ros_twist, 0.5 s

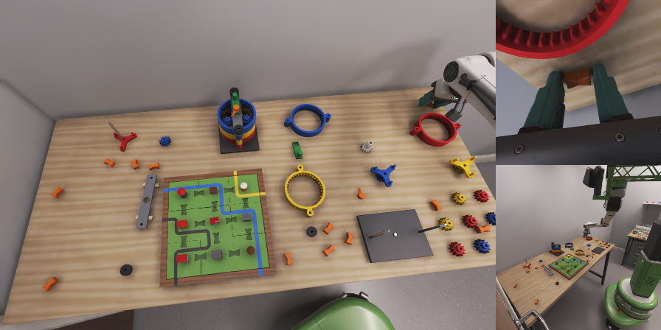R 647 -596 19, 26 -22 -94, 65 76 0, 34. Base. Head -30 65. Camera 495 164 645, 37 -21 -91, -50 -87 0

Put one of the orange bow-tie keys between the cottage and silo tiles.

twist: {linear: {x: 0.000, y: -0.001, z: 0.000}, angular: {x: 0.00, y: 0.00, z: 0.00}}
gripper: {position: 0.017}
cmd_vel: {linear: {x: 0.000, y: 0.000}, angular: {z: 0.000}}
head: {pan: 0.00, tilt: 0.00}
